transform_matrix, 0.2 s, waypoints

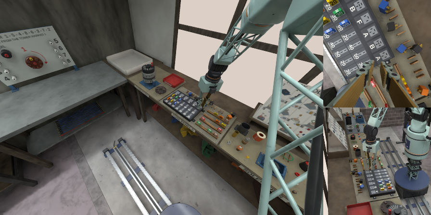R 676 476 74, -1 1 -100, 81 -58 -1, 22. Base. Camera 35 266 711, 47 48 -74, 71 -70 0
matrix: 0.580 0.814 -0.006 0.676 0.814 -0.580 0.011 0.476 0.005 -0.012 -1.000 0.074; gripper: 0.022
base: 0.000 0.000 0.000

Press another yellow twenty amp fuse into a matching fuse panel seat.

matrix: 0.131 0.991 0.000 0.724 0.991 -0.131 0.000 0.386 0.000 0.000 -1.000 0.070
base: 0.000 -0.001 0.000
